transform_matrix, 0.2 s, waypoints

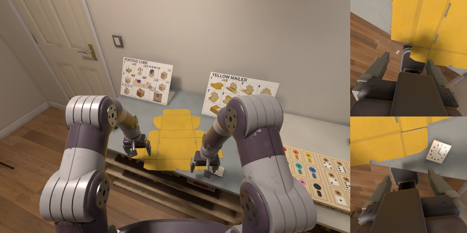R 378 -136 83, 1 3 -100, 0 -100 -3, 94. L 465 177 94, 2 -3 -100, -1 -100 3, 94. Base. Camera 25 0 772, 72 -1 -69, -1 -100 0
right matrix: 1.000 0.000 0.012 0.378 -0.001 -1.000 0.031 -0.136 0.012 -0.031 -0.999 0.083; gripper: 0.094
left matrix: 1.000 -0.006 0.019 0.465 -0.005 -1.000 -0.029 0.177 0.020 0.029 -0.999 0.094; gripper: 0.094
base: 0.000 0.000 0.000

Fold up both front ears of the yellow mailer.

right matrix: 0.999 -0.007 0.048 0.438 -0.010 -0.997 0.070 -0.159 0.047 -0.070 -0.996 0.064
left matrix: 0.999 -0.010 0.041 0.442 -0.007 -0.998 -0.065 0.127 0.041 0.064 -0.997 0.066
base: 0.000 0.000 0.001
